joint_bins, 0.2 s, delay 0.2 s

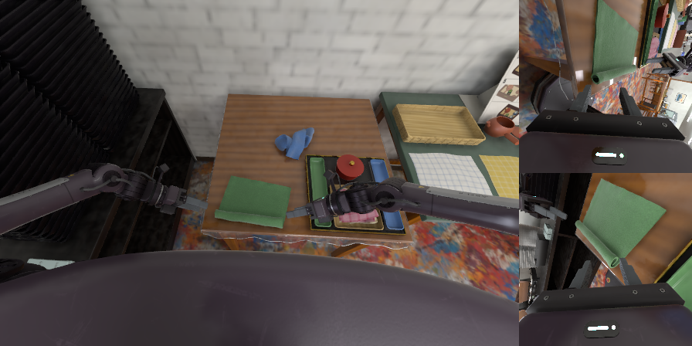R joints 61 62 -109 107 -20 17 -84, 350 -100 785, -1 77 -64, 49 -56 -67, 52. L joints 25 71 -62 98 -43 28 -80, 354 215 784, -1 -77 -63, -10 -63 77, 52. Torso joints 739. Base. Head 3 60. Camera 121 4 1433, 50 3 -87, 5 -100 0

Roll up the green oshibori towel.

129 127 126 125 130 133 108 121 131 128 124 128 129 128 98 121 128 128 128 128 128 128
